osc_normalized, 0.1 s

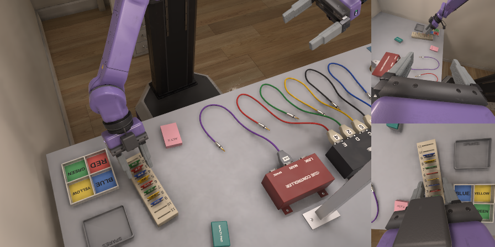R 574 -430 78, 50 4 -87, 8 -100 0, 47. L 544 32 321, -5 -87 -48, -100 4 4, 94. Camera 941 -494 780, -50 28 -82, 47 88 1

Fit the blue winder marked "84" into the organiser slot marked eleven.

[0.000, -0.001, -0.036, 0.000, 0.000, 0.000, -0.01, 0.000, 0.000, 0.000, 0.000, 0.000, 0.000, -1.00]
